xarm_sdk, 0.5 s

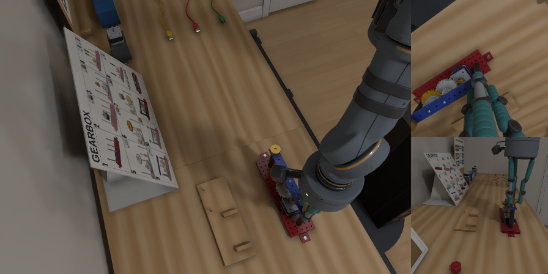R 409 99 128, -1 0 -100, -19 98 0, 24. Base. Camera 666 251 868, -12 -48 -87, -95 32 -5
arm.set_servo_cartesian([408.8, 98.7, 128.2, 179.9, -0.3, -169.2])
arm.set_gripper_position(159)
base.move(0.0, 0.0, 0.0)

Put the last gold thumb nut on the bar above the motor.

arm.set_servo_cartesian([409.4, 98.9, 117.2, 179.8, -0.1, -169.3])
arm.set_gripper_position(0)
base.move(0.0, -0.1, 0.0)
